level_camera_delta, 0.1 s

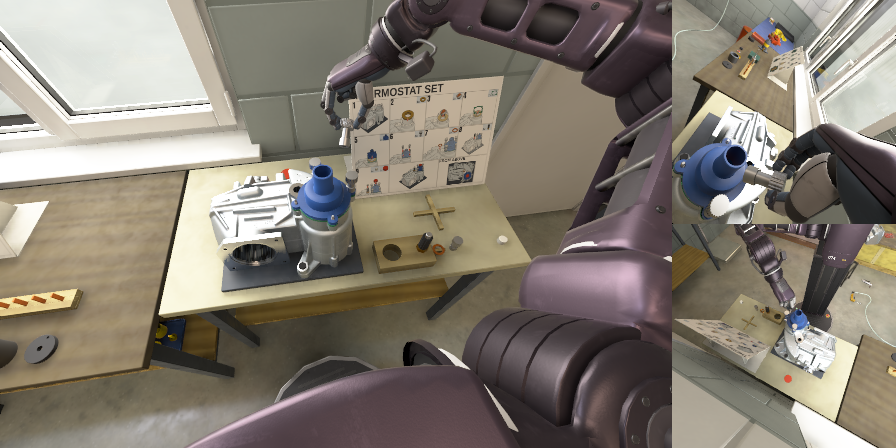R 17 283 392, -1 100 0, -98 -1 20, 19, tips 12 23 104, 20 54 105, 5 56 105, -8 36 47, -18 35 43. Base. Head -20 57. Camera 1350, 0 83 55, 100 0 0

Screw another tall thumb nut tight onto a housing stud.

R498499499500500500485t501514496i499493498m500492497r500499500l500500500 B478479475
